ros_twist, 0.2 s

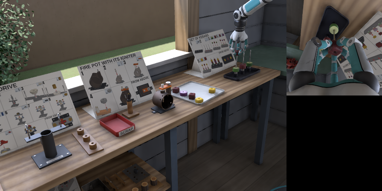R 608 -433 186, 8 -18 -98, 77 -61 18, 31, tips 0 -23 147, 23 -8 147, 15 20 146, -14 19 146, -22 -8 146. Base. Camera 47 1325 665, 57 -72 -40, -80 -59 -7

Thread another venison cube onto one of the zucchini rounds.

twist: {linear: {x: 0.000, y: 0.001, z: -0.104}, angular: {x: 0.00, y: 0.00, z: 0.00}}
gripper: {position: 0.016}
thumb: {thumb_x: 0.000, thumb_y: 0.000, thumb_z: 0.000}
index: {index_x: 0.000, index_y: 0.000, index_z: 0.000}
middle: {middle_x: 0.000, middle_y: 0.000, middle_z: 0.000}
ring: {ring_x: 0.000, ring_y: 0.000, ring_z: 0.000}
little: {little_x: 0.000, little_y: 0.000, little_z: 0.000}
cmd_vel: {linear: {x: 0.000, y: 0.000}, angular: {z: 0.00}}
